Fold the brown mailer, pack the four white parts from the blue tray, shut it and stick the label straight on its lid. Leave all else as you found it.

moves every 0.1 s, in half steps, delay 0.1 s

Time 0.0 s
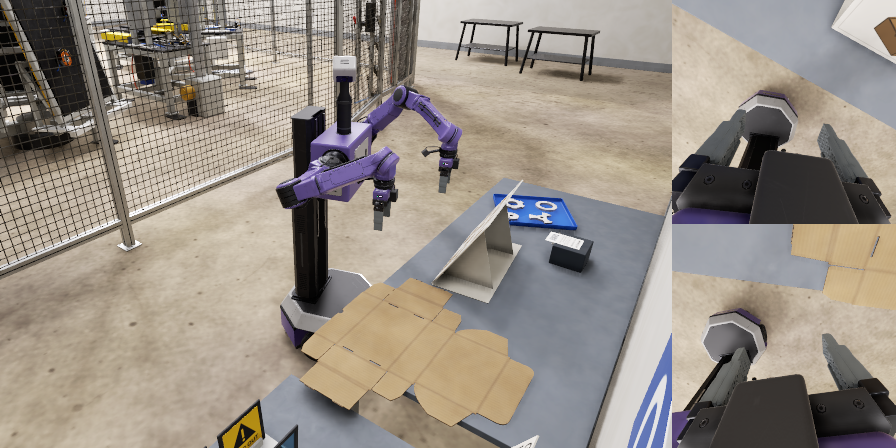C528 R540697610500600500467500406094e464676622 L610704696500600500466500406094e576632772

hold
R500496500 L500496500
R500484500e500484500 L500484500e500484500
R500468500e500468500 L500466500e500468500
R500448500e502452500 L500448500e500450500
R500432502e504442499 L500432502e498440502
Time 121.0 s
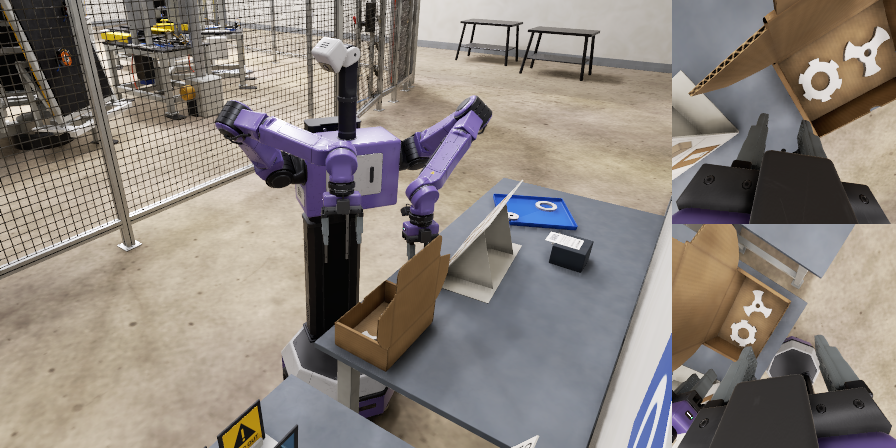C528 R505666524502598479400500493076e432600577 L564700552502599485402499483039e608606619

L561480560492516497500
L530492532
hold
R496500498
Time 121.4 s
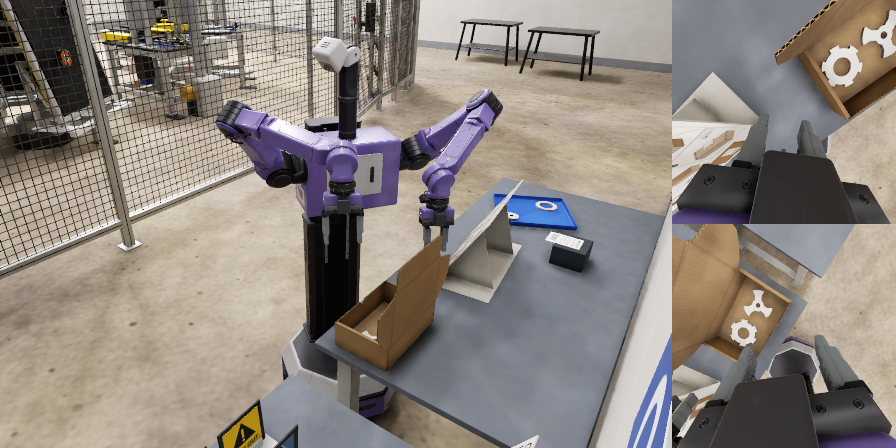C528 R505666524502598479400500493076e432600577 L576696563501598479400499492039e620606636

hold
hold
hold
hold
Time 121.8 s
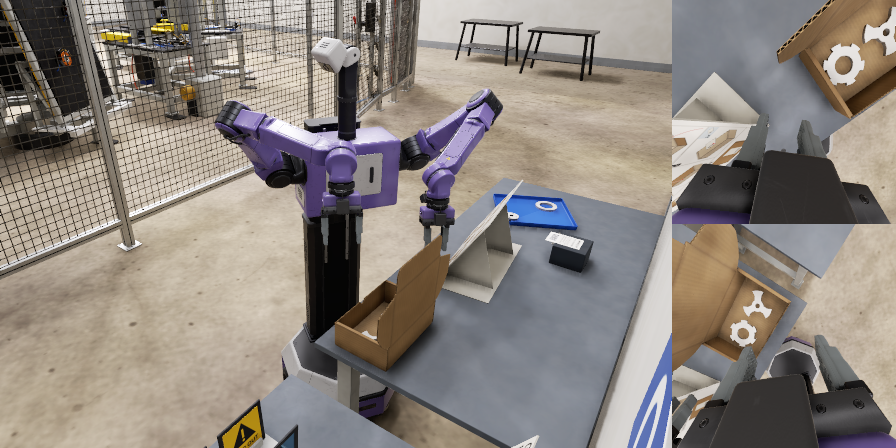C528 R505666524502598479400500493076e432600577 L576696564502598479400500493039e620606636

B496500505
B489500514
B481500526
R503496508 L501496508 B473499536
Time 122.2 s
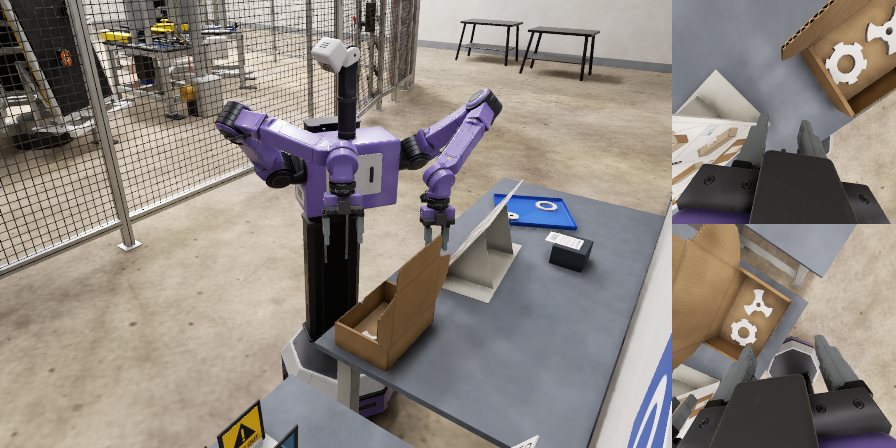C528 R506667525502598480400500491076e433600577 L577696566502598480400500491039e620606639

B465499546
B457498555
R500498502 L499498504 B451497563
R500498502 B446497571
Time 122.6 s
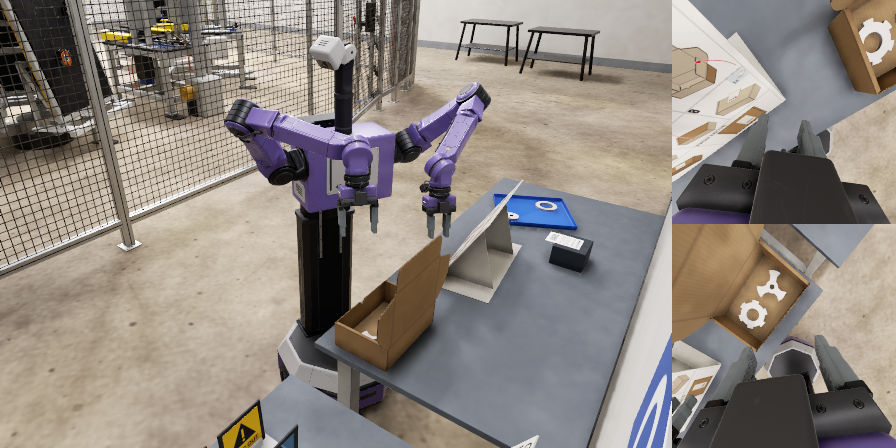C528 R518666539505598480402500479076e438600581 L583696588504598480402500479039e616606666

B442496575
B439496580
L500500502 B436495585
B435495586
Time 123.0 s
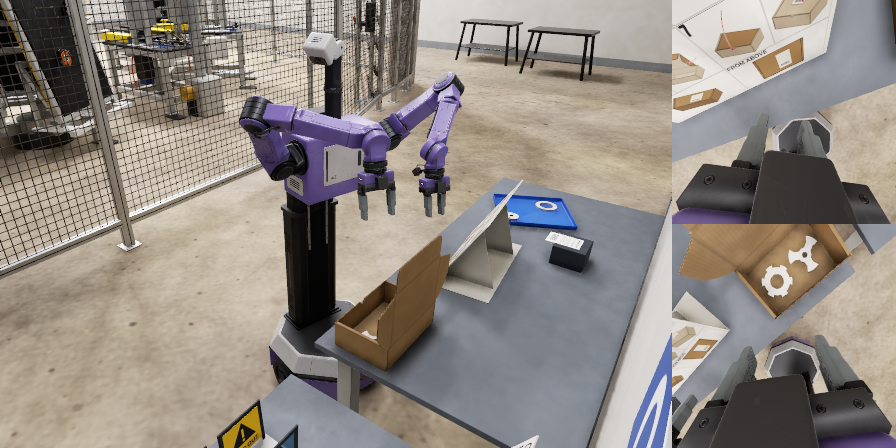C528 R533666565509598481409500459076e446600589 L587696627508598481409500459039e603606710

B434495587
B435495584
B437495582
B441495578
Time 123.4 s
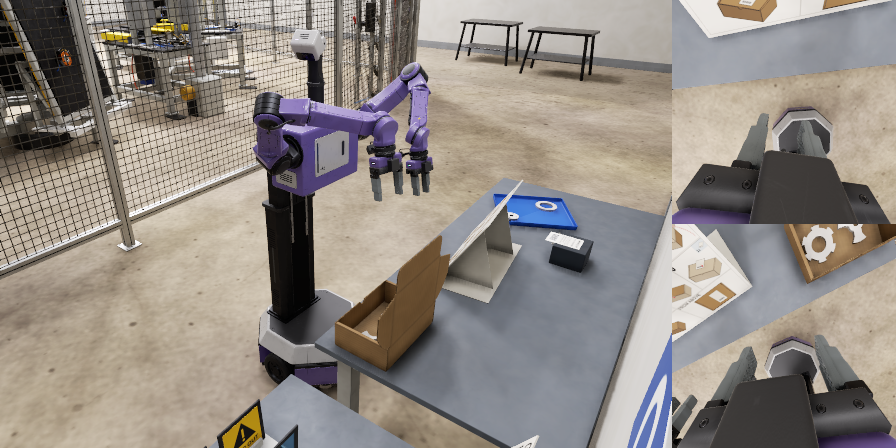C528 R543666598513598484421500438076e453600601 L580696671513598483421500439039e576606755

B445496572
B450496565
L501500496 B455497557
B462497549
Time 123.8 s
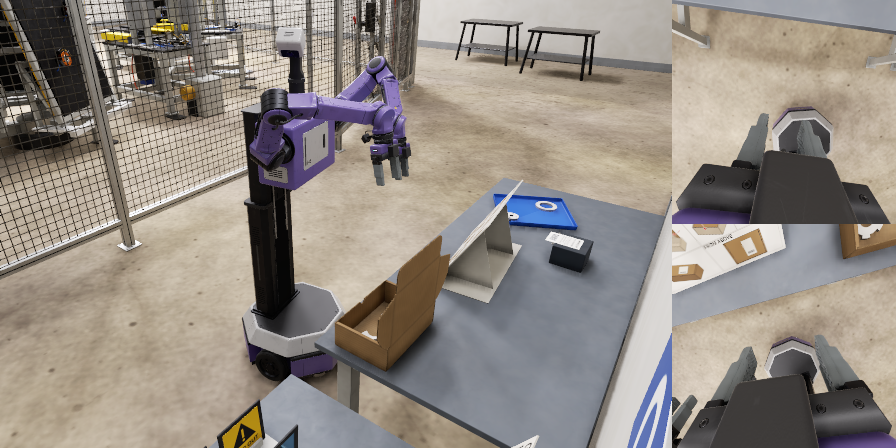C528 R545666628516598487436500423076e457600612 L566696707516598486436500423039e545606789

R501502496 L501500496 B469498538
B477499529
B486499517
R501502494 L503502494
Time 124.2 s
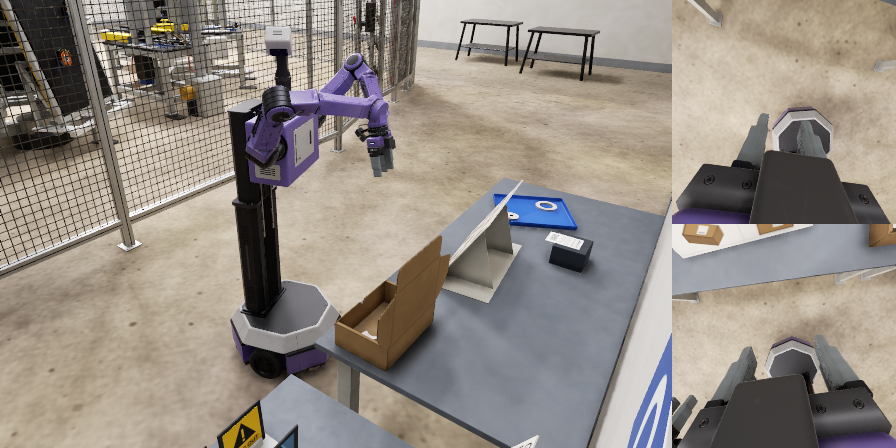C528 R543666645518598489445500416076e457600618 L555696726518598488445500416039e524606804

L503502494
hold
hold
hold
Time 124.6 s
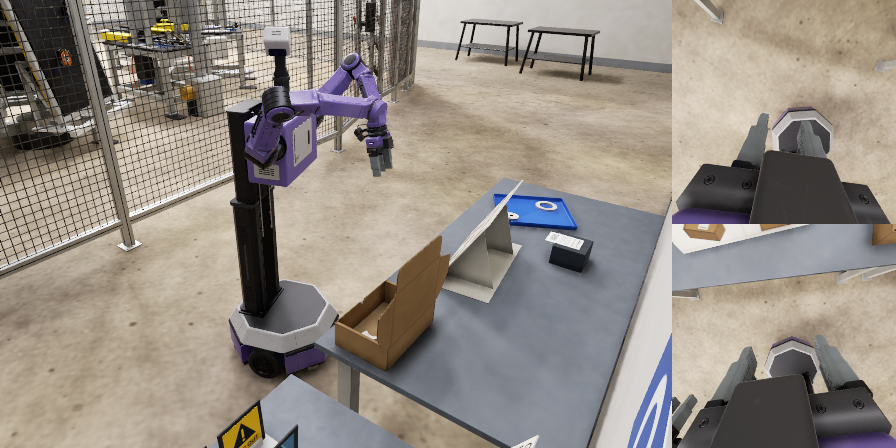C528 R543666645518598489446500416076e457600618 L554696726517598489446500416039e522606805

L498498502
hold
hold
hold
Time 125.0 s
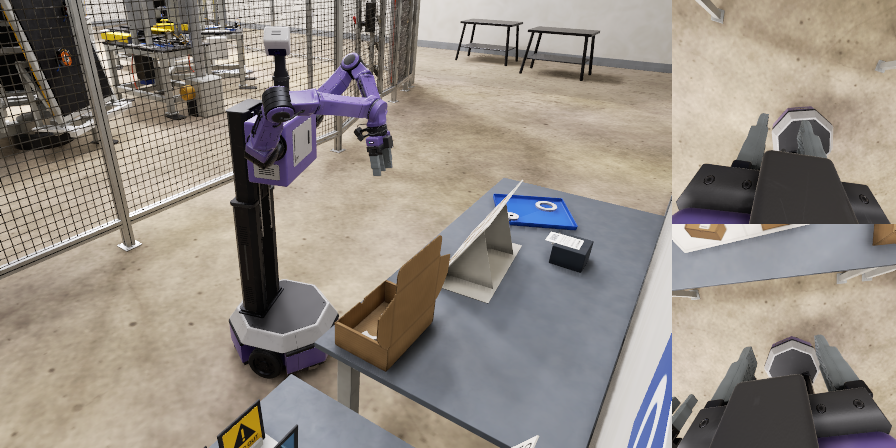C528 R543666646518598489447500415076e457600619 L553696727518598489446500416039e521606805

hold
hold
B502500501
B507500503
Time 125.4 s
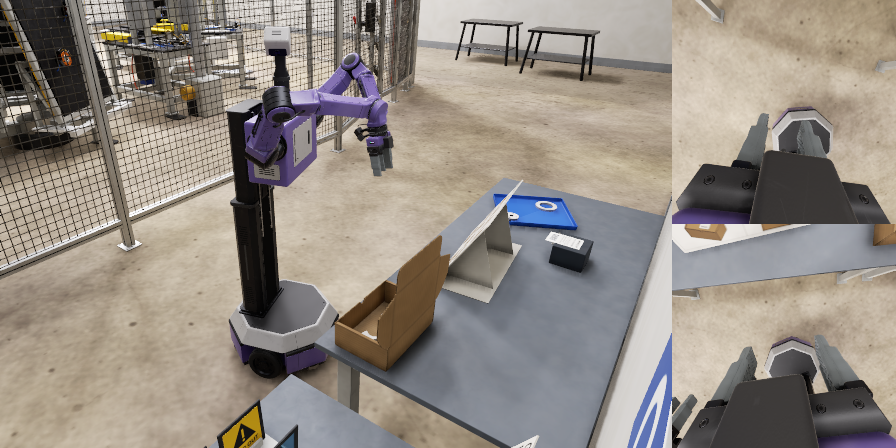C528 R543666646518598489447500415076e457600619 L554696727518598489446500416039e521606805

B515500506
B524500511
B533501518
B540501524
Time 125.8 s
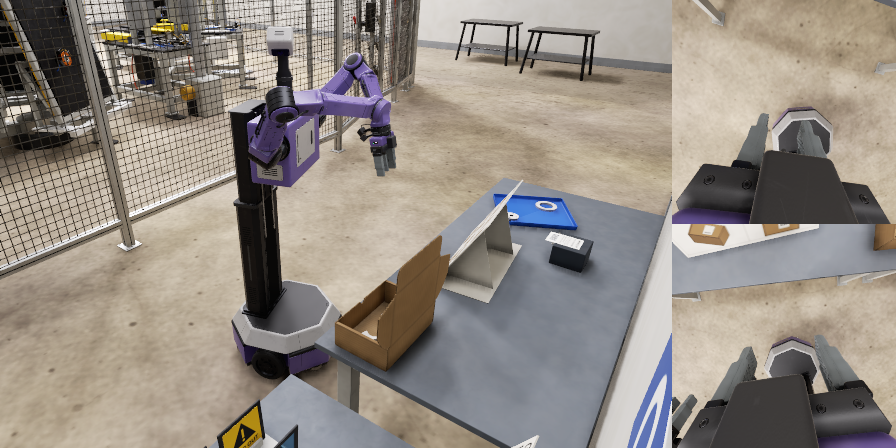C528 R547666645518598489447501415076e462600617 L558696726518598489447500415039e526606804

B547502526
R504500502 B554502526
B561502529
B566503529
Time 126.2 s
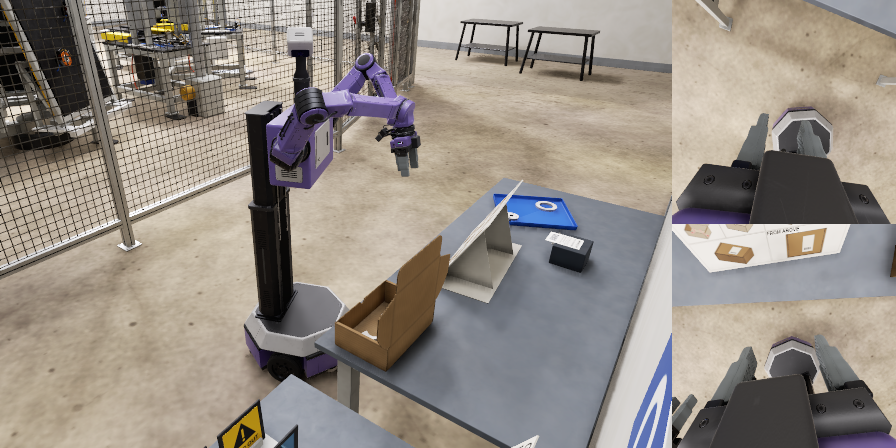C528 R570666646519598490452500412076e486600613 L575696727518598490452500412039e539606803

L504502501 B569503531
B573503531
B575503530
B577504532
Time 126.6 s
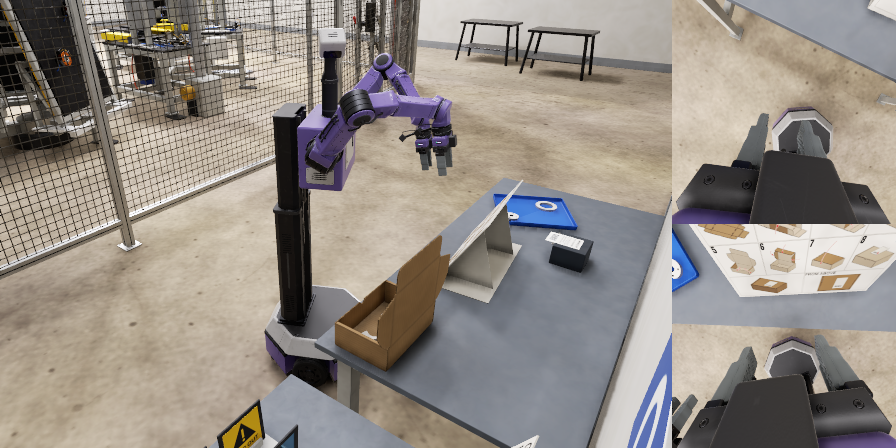C528 R603666649519598492459500409076e522600610 L602696731519598492459500409039e558606804

B577503531
B577503529
B575503527
B573503528
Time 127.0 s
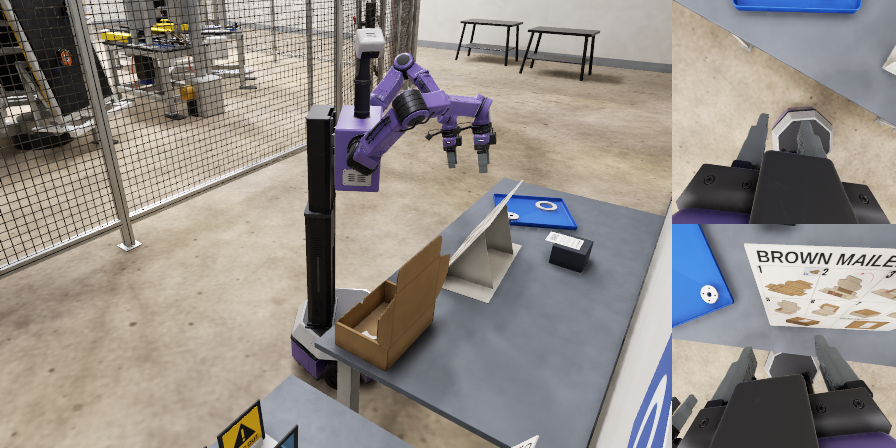C528 R639666656520598494467500405076e561600609 L630696737520598493467500406039e581606806

B569502525
B565502523
B559502522
B554502521
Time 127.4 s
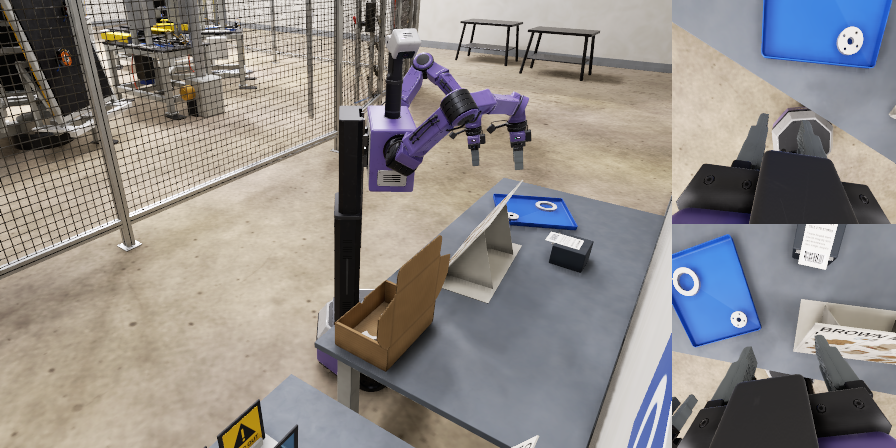C528 R671666664520598495475500403076e597600612 L656696744520598495475500403039e601606809

B547502517
R496498499 L496498499 B539501514
B531501510
R494498497 B523501507
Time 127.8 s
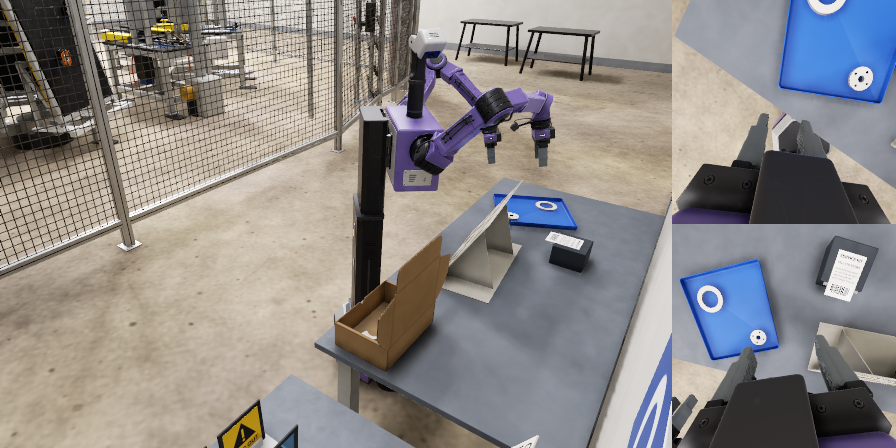C528 R693666672520598496480500402076e622600615 L674696751520598496480500402039e615606812

B515501505
hold
hold
hold
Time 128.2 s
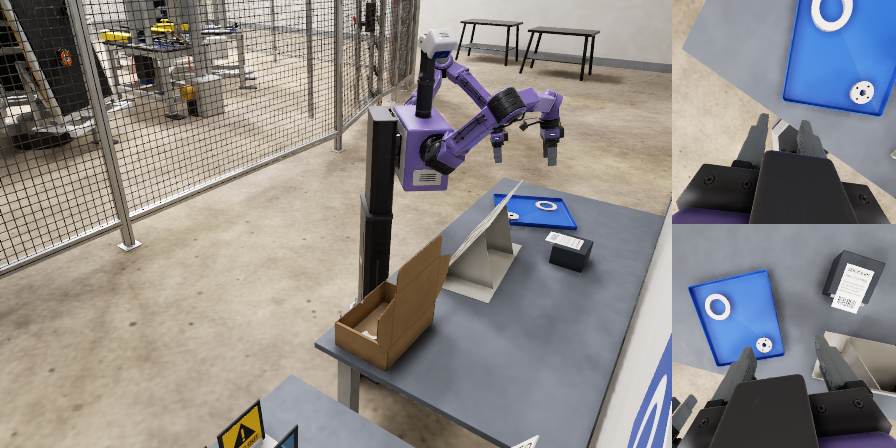C528 R700666673520598497481500402076e630600616 L680696752520598496481500402039e621606813

hold
hold
hold
hold
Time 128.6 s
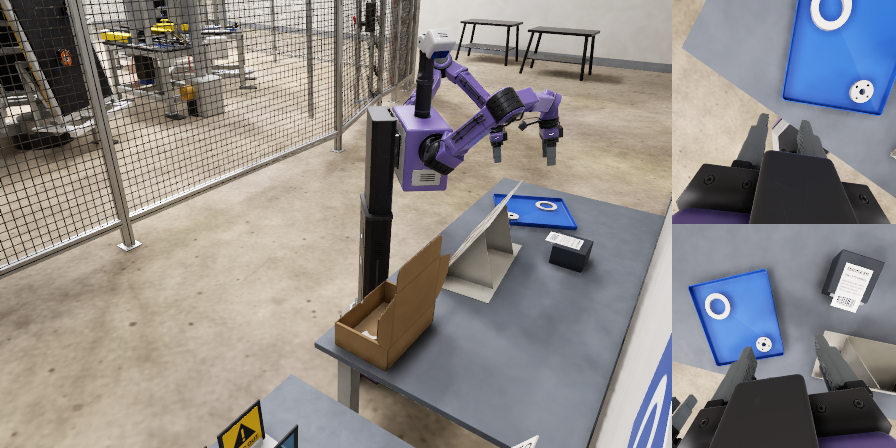C528 R699666673520598497482500402076e630600616 L679696752521598496481500402039e620606813

hold
hold
hold
hold
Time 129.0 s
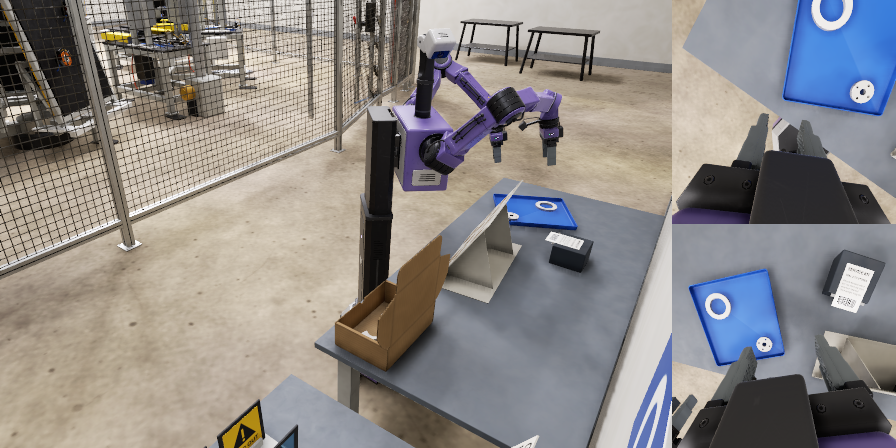C528 R699666673520598497482500402076e630600616 L679696753520598496482500402039e620606813

R495548509500502500500
R488596519498506498500e525510513
R480642530498508498500e541516525
R477662539498510498500e552520539
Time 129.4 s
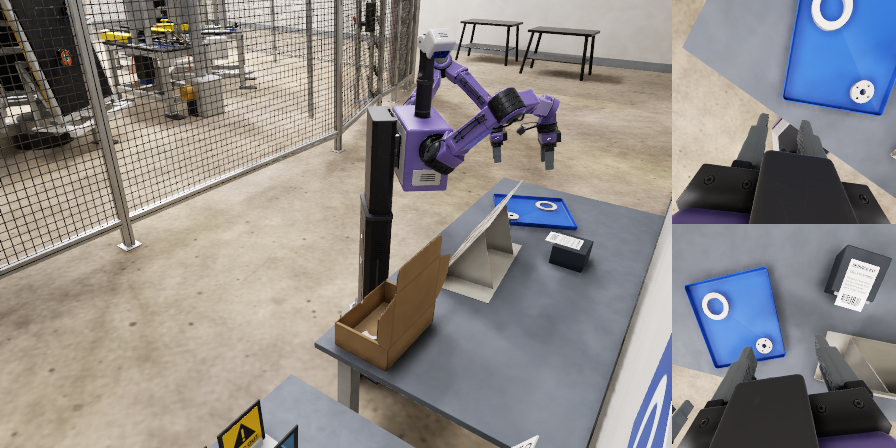C528 R699673675521598496480500402076e631600617 L679696753521598496482500402039e620606813

R469668553500510498500e559520558
R461666566500510500500e565522579
R451656583502510500500e566522601
R443646598502510500500e564526619
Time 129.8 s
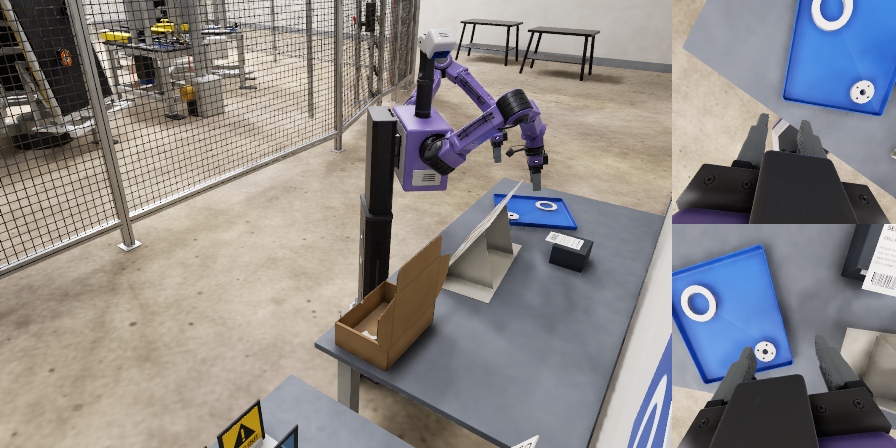C528 R695698683521598494475499403076e640603624 L679696753520598496482500402039e620606813

R434638607502510500500e556530632
R432626606502508500500
R445592582
hold
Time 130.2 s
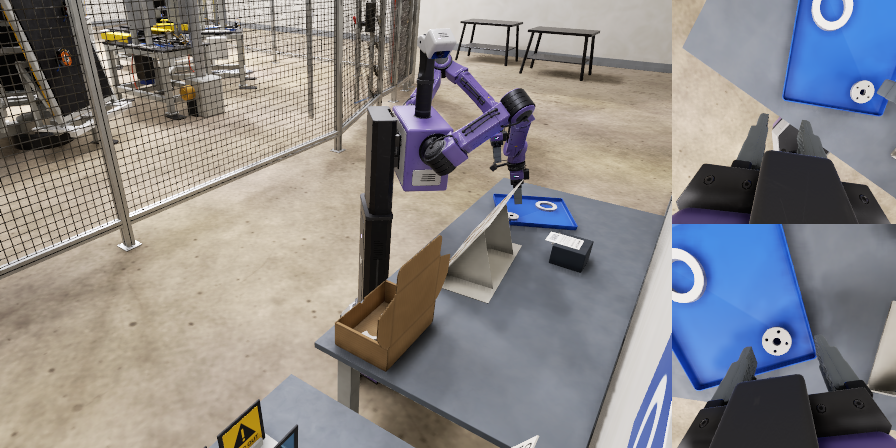C528 R686719698520598493470499405076e649607643 L679696753520598496482500402039e620606813

R483522522502502500500
hold
hold
hold
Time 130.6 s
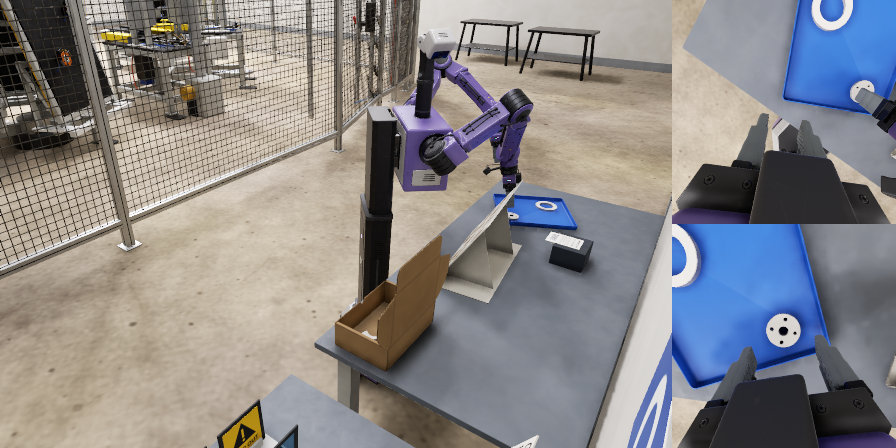C528 R682723702520598493469500405076e650609651 L679696753520598496482500402039e620606813

R510538499
R519570496e529544522
R521586495
R519578494
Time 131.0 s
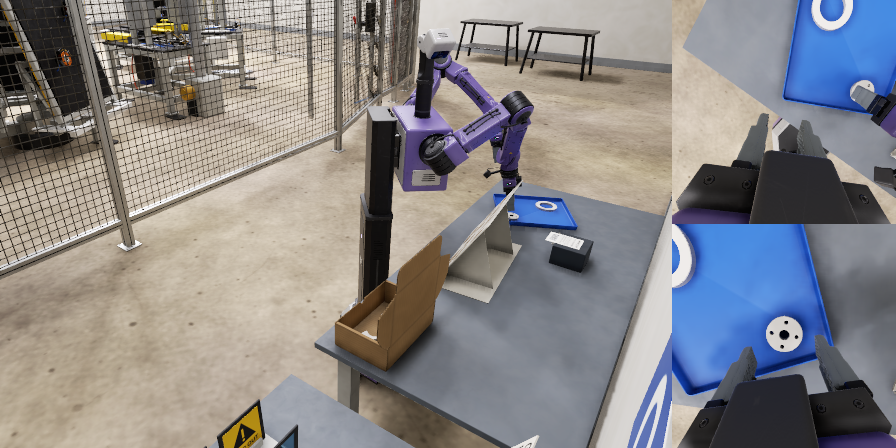C528 R684729702520598493469500405076e652611653 L679696753521598496482500402039e620606813

R510556497
R504538499
R500524500
hold
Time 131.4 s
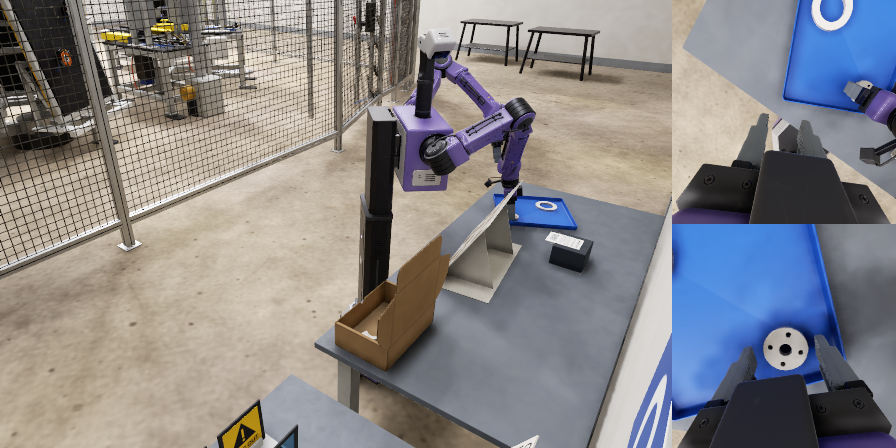C528 R686738701520598493469500405076e656618656 L679696753520598496482500402039e620606813

R500508498
hold
hold
R500500500502500500460
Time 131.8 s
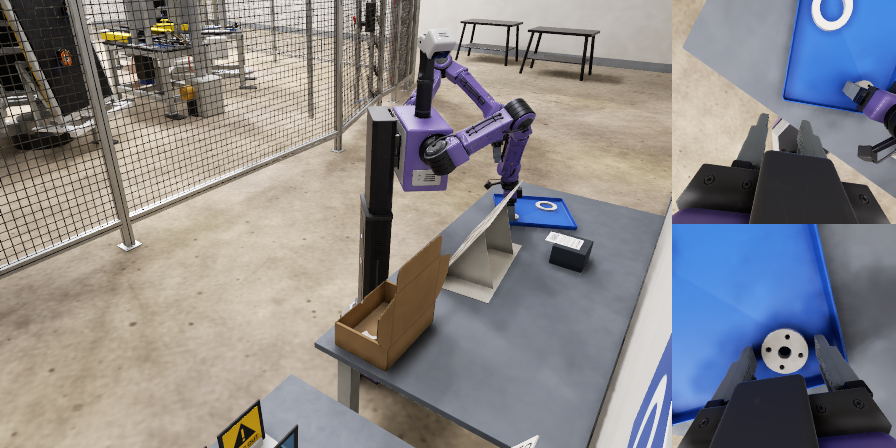C528 R686739701520598493469500405076e656619657 L679696753520598496482500402039e620606813

R500500500502500500460
R500500500500500500460
R500500500500500500490
R500500500500500500490
R500500500500500500490
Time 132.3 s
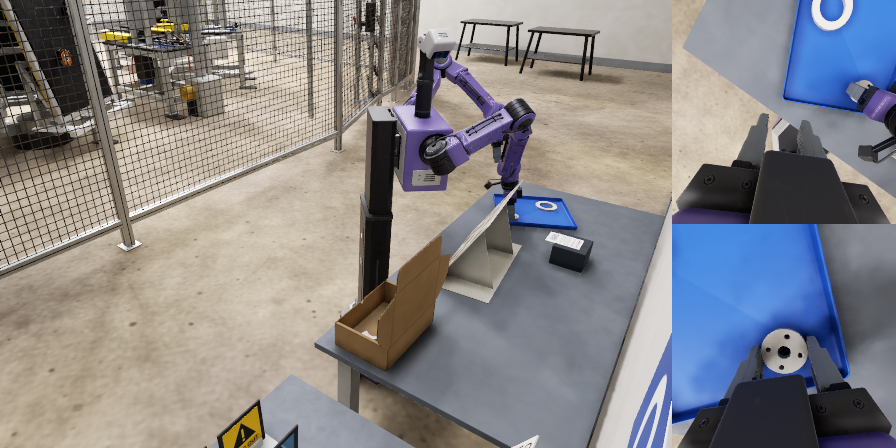C528 R686739701520598494469500405057e656619657 L679696753520598496482500402039e620606813

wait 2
R500498500
R500482500
R500462500e493480479
R500432500e482464465
R498412500e475456459
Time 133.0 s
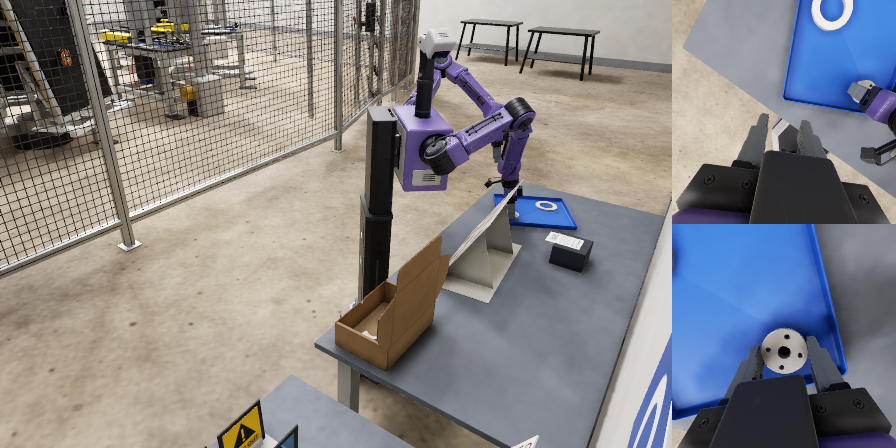C528 R686736701520598494469500405057e655617656 L679696753520598496482500402039e620606813

R500424500
hold
hold
hold
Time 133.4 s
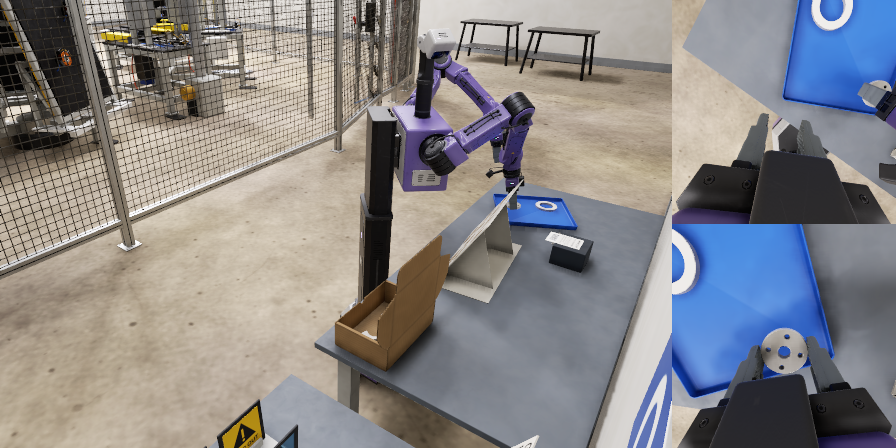C528 R685726701520598494469500405057e652612651 L679696753520598496482500402039e620606813

hold
hold
R511458477500494500500 L538512473499500496500
R524420453500490500500e474470420 L574526445499498492500
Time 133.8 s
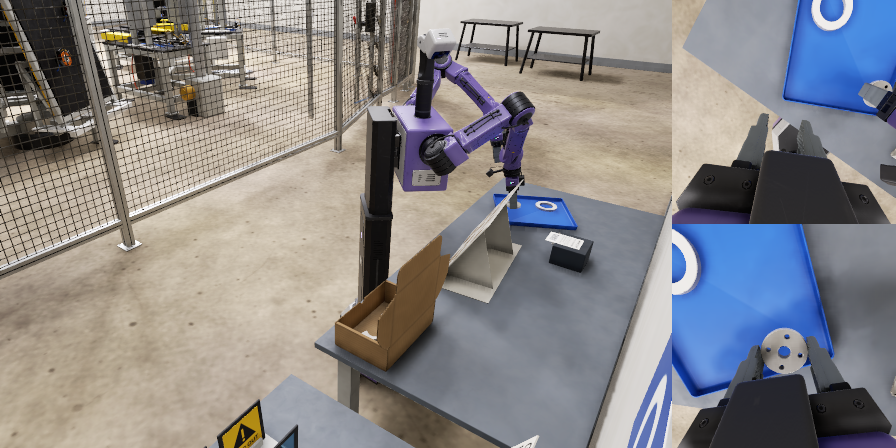C528 R686725701520598494469500405057e652611651 L679696753520598496482500402039e620606813

R543400415500482500500e465468377 L607548423498496488500
R555404386500476502500e462484354 L620564408498496484500
R565416365500470502500e459502348 L623576405496496481500
R565426365500470502500e456514355 L621580404496498481500
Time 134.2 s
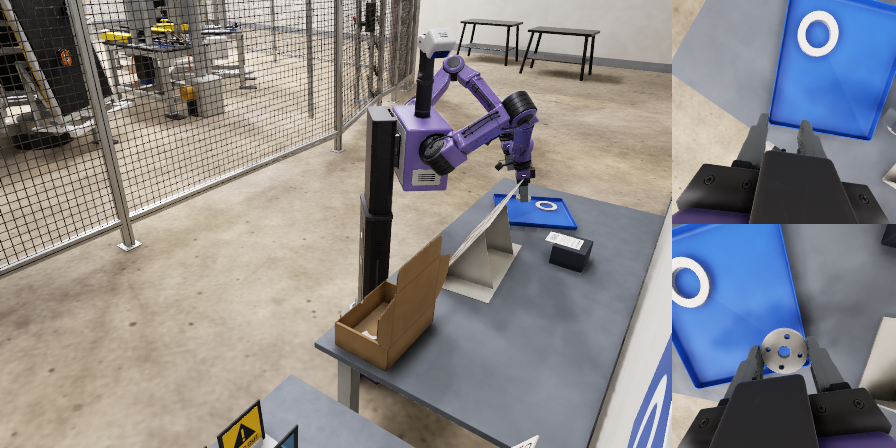C528 R692712689521598496478500402057e648607637 L694703742526597496484501401039e631607803

R547446397498476500500 L619582404494498481500
R528468437 L617580402494498481500e580576391
R512486471498494500500 L618580400496498481500e572588390
L611576405496498483500e562594395
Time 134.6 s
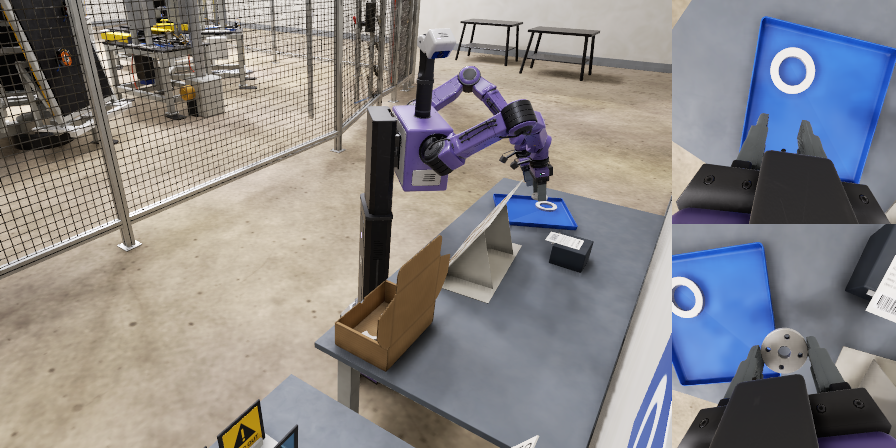C528 R699704674521598498490500401057e642609618 L712715728534594495485500401039e646616786

L584558428498498488500e542576421
R500500500 Le522546452
L521514478
L505502493499500496500
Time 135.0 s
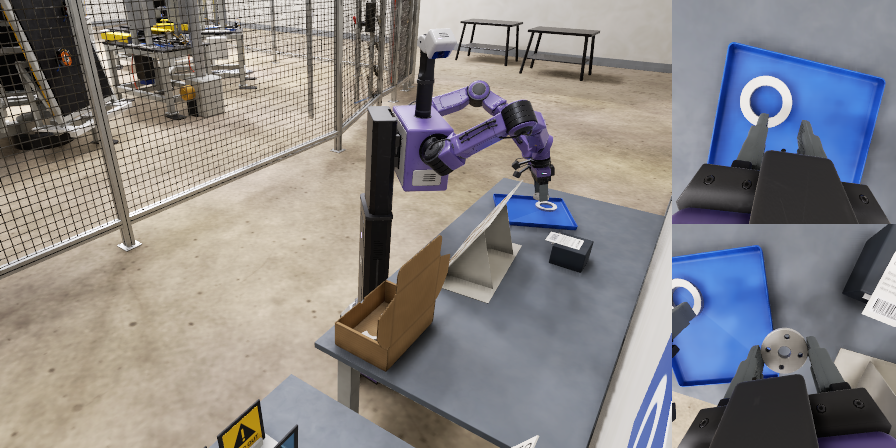C528 R699703674520598498490500401057e642609618 L724723718539592495486500401039e653628773

L502500498
hold
L502504500500500498497
L508518499
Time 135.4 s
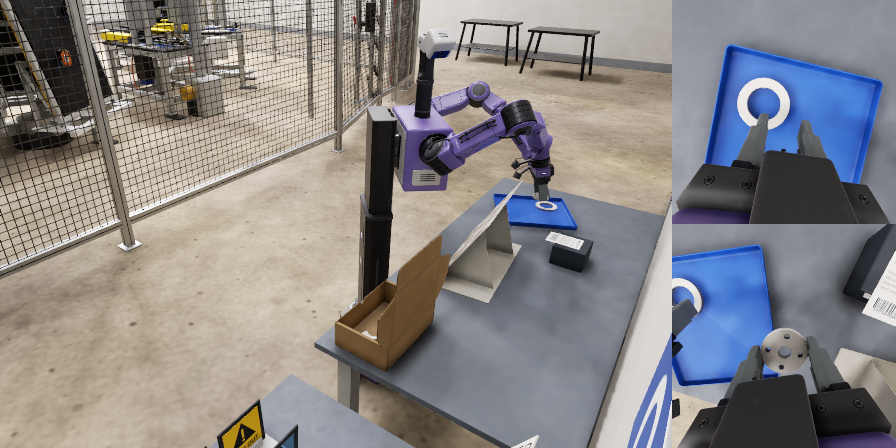C528 R699703674520598498490500401057e642609617 L725724717540591494486500401039e654629772

L516534498
L527548495
L531556494
L531556494
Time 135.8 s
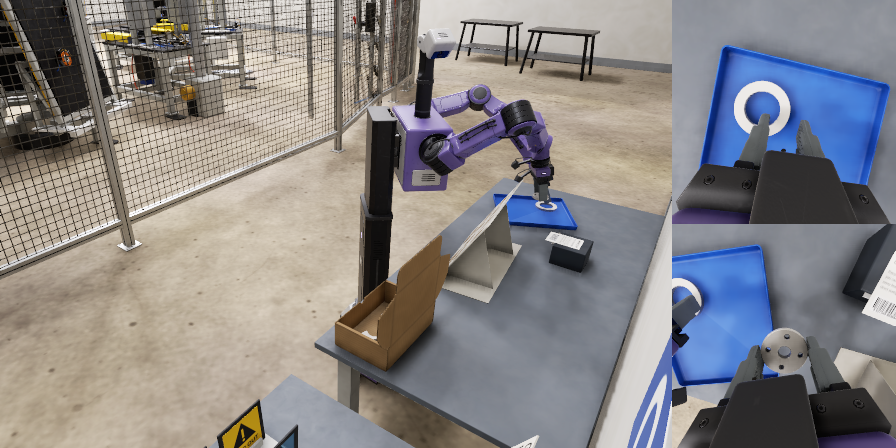C528 R699703674521598498490500401057e642609617 L727728717541591495486500401036e655632771

L527552495
L518542498e509546493
L510532499e506534497
L504522501e504522501
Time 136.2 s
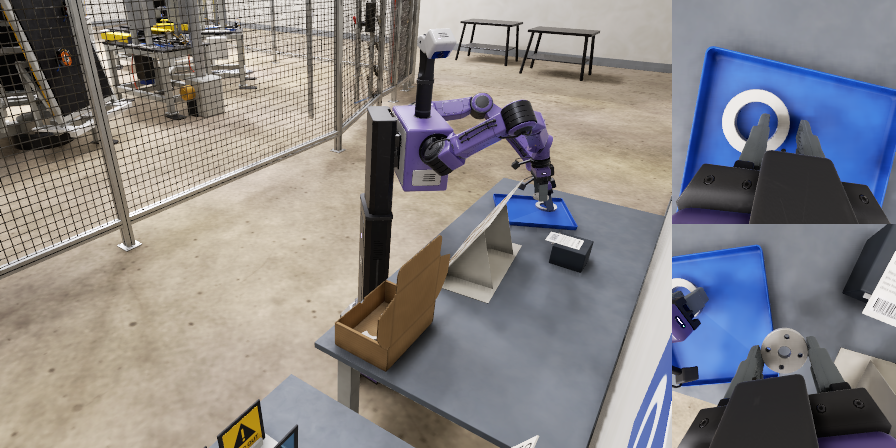C528 R699703674521598498490500401057e642609617 L731736716540591494486500401036e657640767

Le502510496
L500506500
hold
hold
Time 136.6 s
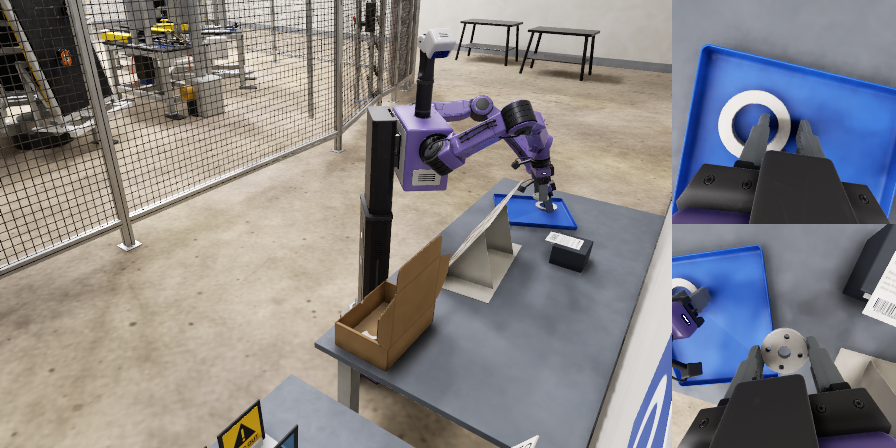C528 R699703674520598498490500401057e642609618 L731738716541591494486500401036e657642767

L500500500500500500464
hold
L500500500
hold
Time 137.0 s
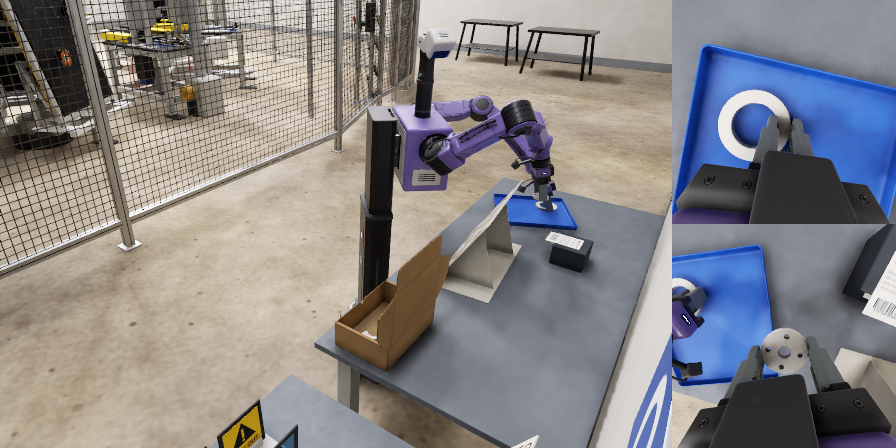C528 R699703674520598498490500401057e642609618 L731738716541591494486500401017e657642767

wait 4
L500498500
L500484500
L500462500
L500432500
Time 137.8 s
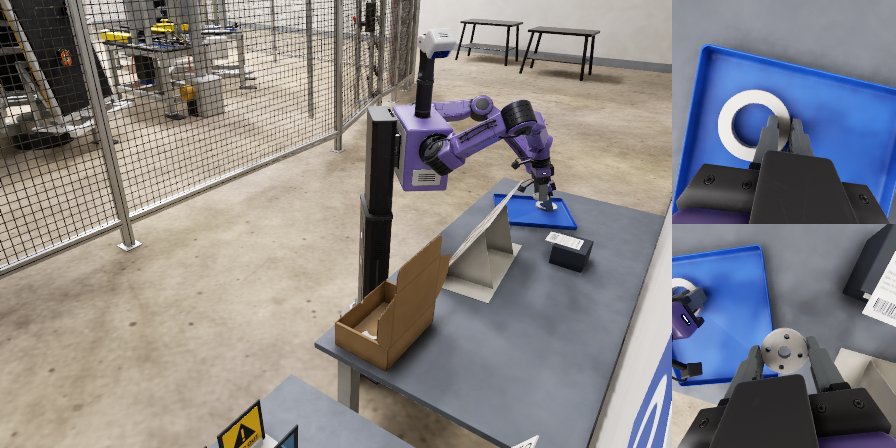C528 R699703674520598498490500401057e642609618 L731738716541591494486500401017e657642767

L500410500
L498424500
L498450500
hold
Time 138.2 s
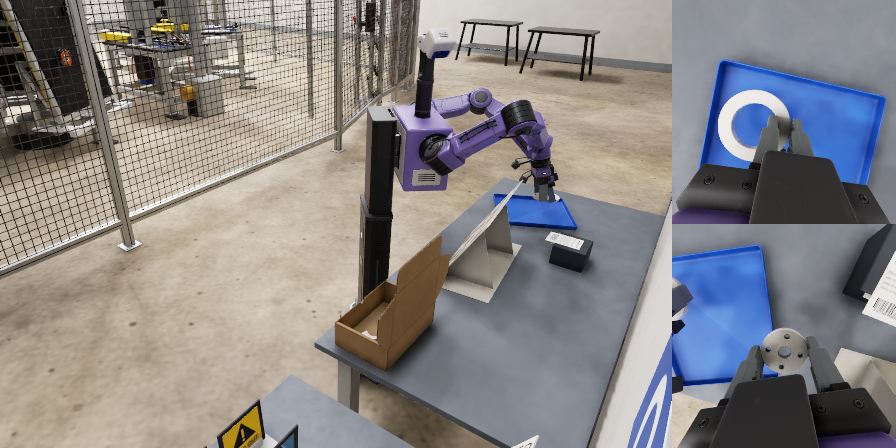C528 R699703674521598498490500401057e642609618 L731726716541591494486500401017e656635769

hold
hold
hold
L484464516500502500500e490472531
L465434536500504500500e479442556
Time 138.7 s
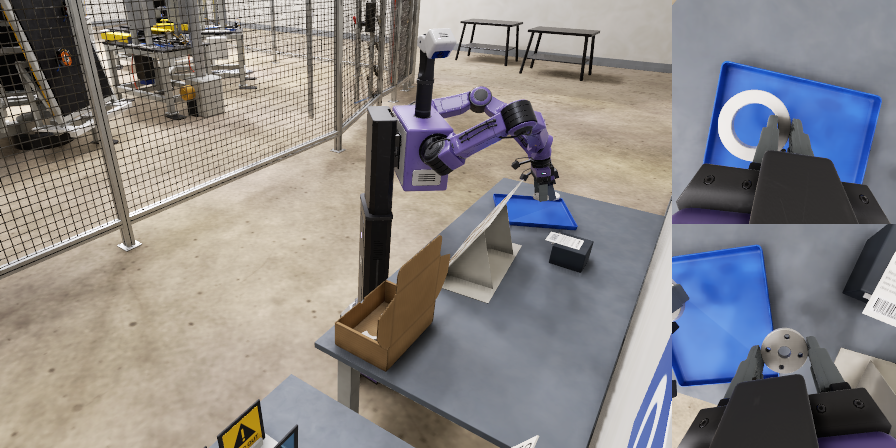C528 R699703674520598498490500401057e642609618 L731725716541591494486500401017e655634770

L438420563500506500500e461414586
L415430586500510500500e447408602
L399444600500510502500e435414613
L391454609500512502500e427424618
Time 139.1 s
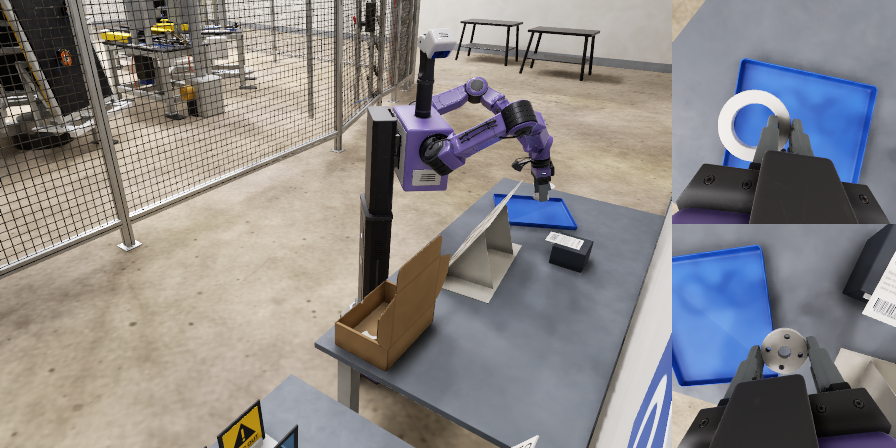C528 R699703674520598498490500401057e642609617 L724715723541591493484500401017e651624779

L389458611502512502500e416436620
L387460611502512502500e408448621
L387460611502512502500e398462624
L392462603500510502500e392476619
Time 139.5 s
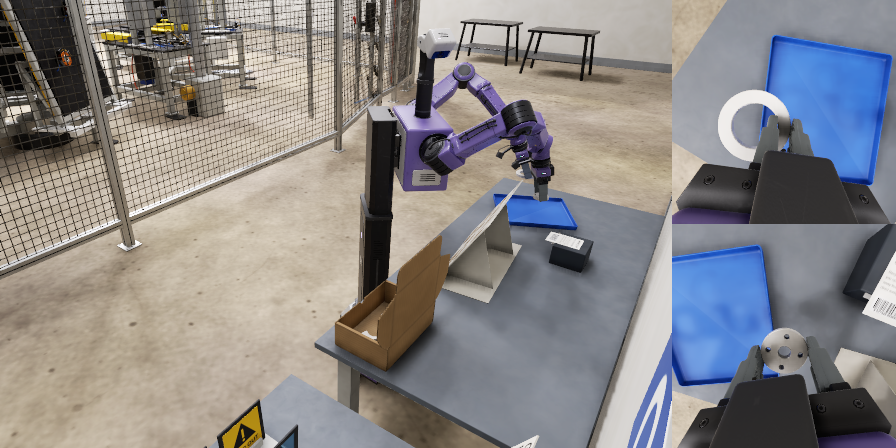C528 R699703674520598498490500401057e642609617 L709708740541591491478500403017e639613797

L418472576500508502500
hold
hold
L493500505
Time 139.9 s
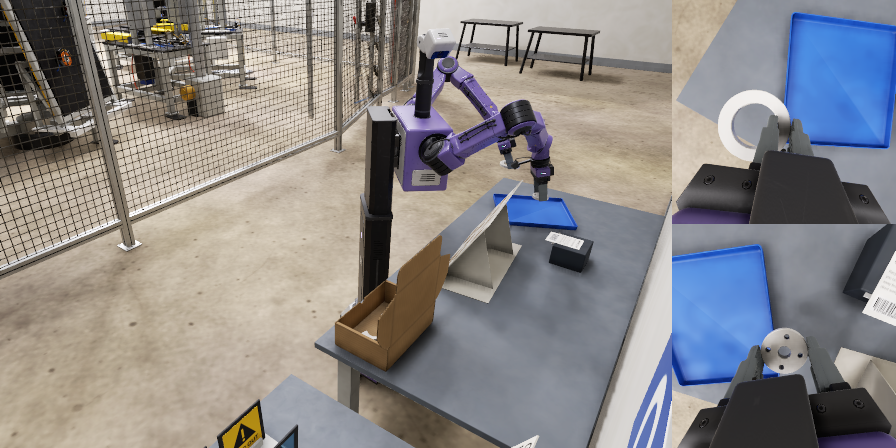C528 R699703674521598498490500401057e642609617 L695703753540591489473500404017e626610812

hold
hold
B500500501
B495500506
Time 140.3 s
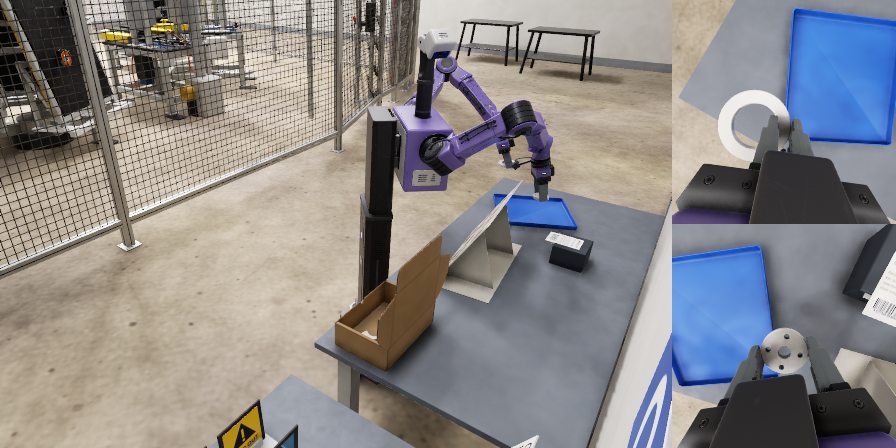C528 R699703674520598498490500401057e642609617 L695704754539591489473500404017e625610813

B486500516
B474499532
R494496501 L492494501 B463498551
R491494505 B454496566
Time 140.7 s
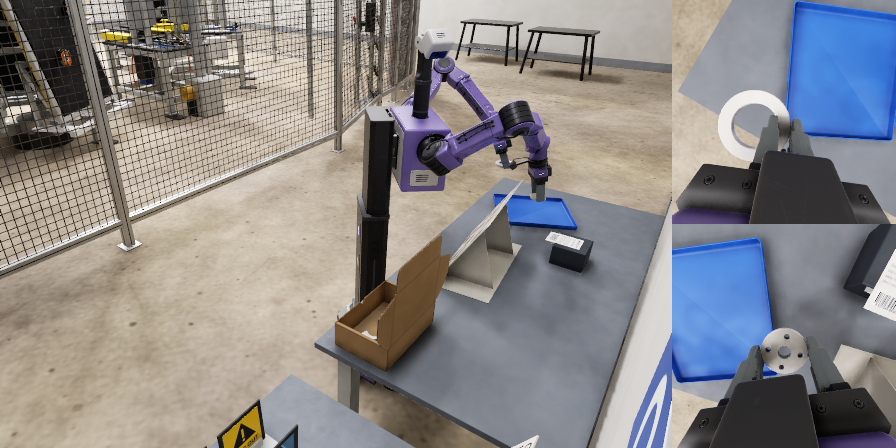C528 R696704675520598498491500400057e638609618 L690704755539592490474500403017e618610814

L491496507 B445495574
R498498504 B438494581
R498498500500498500500 B432493584
B428492588
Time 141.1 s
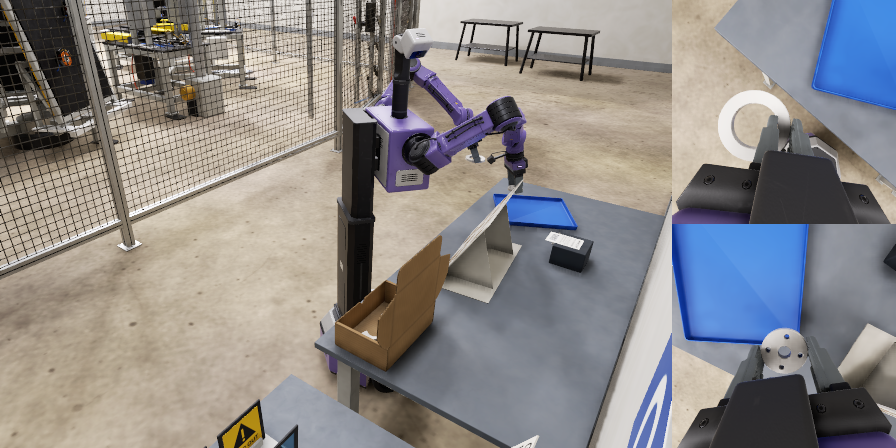C528 R675704698520598502511500401057e630609632 L653704775541591497494500400017e565610818

B426491587
R498498500 B426491585
B428492580
L502500498 B431493573
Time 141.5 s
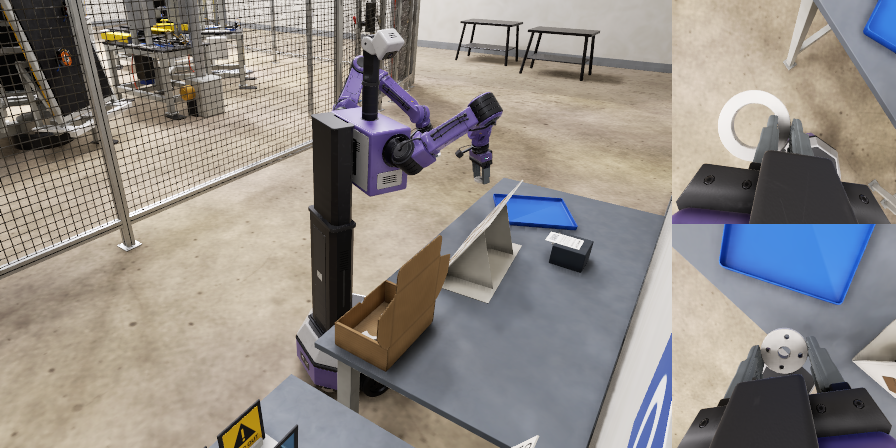C528 R649703717519598506533500406057e621609642 L611703787540591506516500401017e523610812

B437493567
B444494560
B452495548
R504502501 L504502501 B462496535
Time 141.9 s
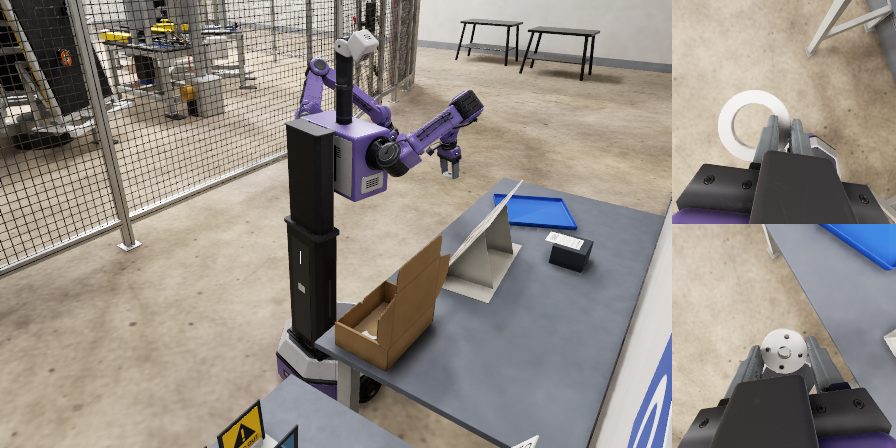C528 R617703729518598511553500416057e605609650 L564703789538591515537500407017e469610792

L506502499 B473497525
R506502499 B484497512
R506504499 L508502501
hold
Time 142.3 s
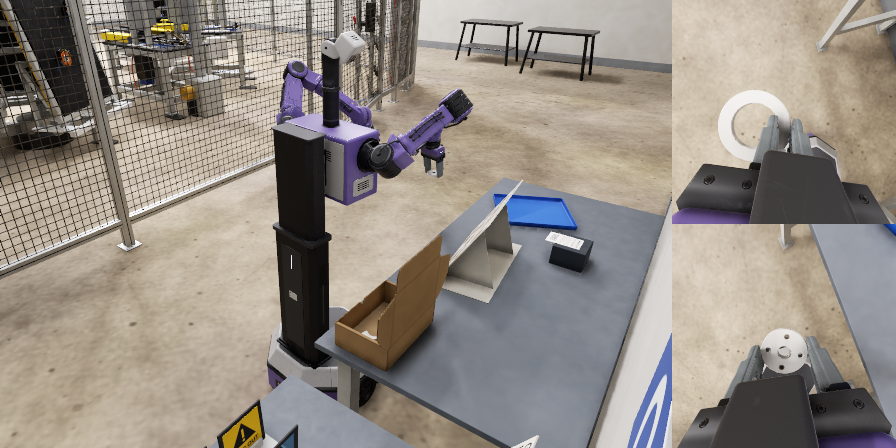C528 R606703731517598512559500419057e601609651 L549703787537591518544500410017e458610785

hold
R502500500500502500500
hold
hold
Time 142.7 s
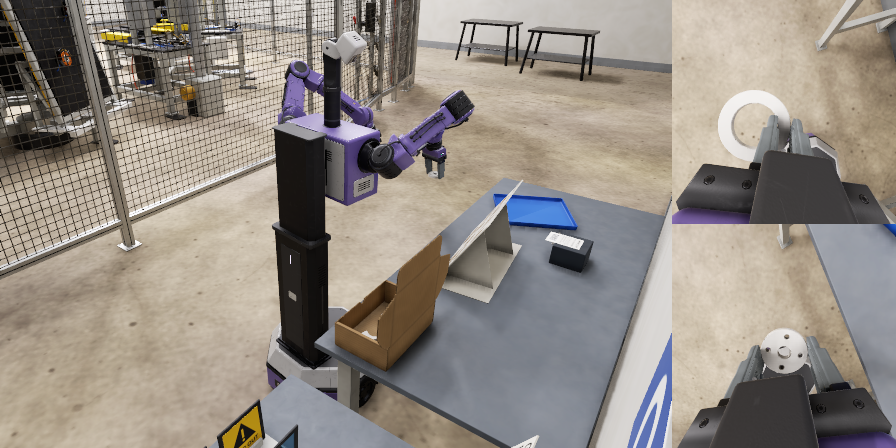C528 R607704729516598512558500419057e601609649 L551704786537591517543500410017e459610785

hold
hold
hold
hold
